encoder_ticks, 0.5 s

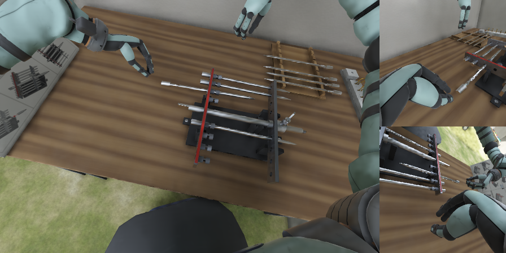R joints 93 69 -51 70 159 -125 -38, 590 -303 161, 13 -15 -98, -32 93 -18, 16, tips 12 25 104, 18 54 105, 3 54 105. L joints 88 47 -57 88 128 -68 39, 548 -10 105, -50 -39 -77, -69 71 9, 3, tips 13 -32 105, 17 -47 106, 3 -47 105. Torso joints 130. Base. Camera 214 -21 413, 42 -17 -89, -24 -97 7
3101,2830,1463,2841,3852,623,1614,16,12,25,104,18,54,105,3,54,105,3045,2588,1405,3050,3502,1269,2496,3,13,-32,105,17,-47,106,3,-47,105,130,0,0,2048

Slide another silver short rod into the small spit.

3124,2820,1450,2769,3845,604,1626,17,12,25,104,18,54,105,3,54,105,3045,2588,1405,3051,3502,1270,2496,3,14,-32,105,17,-47,106,3,-47,105,130,0,0,2048
